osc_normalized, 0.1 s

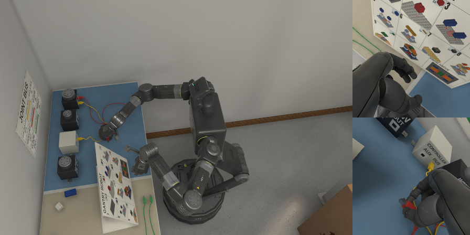R 603 -55 76, -7 -14 -99, 100 5 -8, 2, tips 15 35 124, 16 58 125, 6 45 62, -10 43 56, -22 42 51. L 415 221 234, 12 -64 -76, -35 -74 57, 31, tips 15 -24 124, 23 -70 125, 6 -70 125, -10 -41 66, -21 -39 60. Base. Camera 326 1000 1652, -9 -60 -79, -99 10 3

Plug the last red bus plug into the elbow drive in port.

[-0.018, -0.051, 0.030, 0.043, 0.029, -0.092, 1.00, 0.000, 0.000, 0.000, 0.000, 0.000, 0.000, 0.000, 0.000, 0.000, 0.000, 0.000, 0.000, 0.000, 0.000, 0.000, 0.009, -0.028, -0.006, 0.000, 0.000, 0.000, 0.35, 0.000, 0.000, 0.000, 0.000, 0.000, 0.000, 0.000, 0.000, 0.000, 0.000, 0.000, 0.000, 0.000, 0.000, 0.000, 0.000, 0.000, 0.000]
